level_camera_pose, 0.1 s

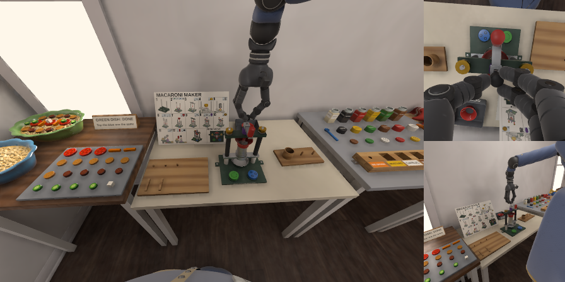R 143 291 477, -1 100 -7, -100 -1 -5, 10, tips 0 -16 176, 15 17 178, -15 15 177. Head 8 42. Camera 589, 0 67 74, 100 0 0
R536573369499600493400499495010t500500500i500500500m500500500 E500500

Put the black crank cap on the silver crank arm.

R536574369500599485400500495000t500508496i500491497m500495498
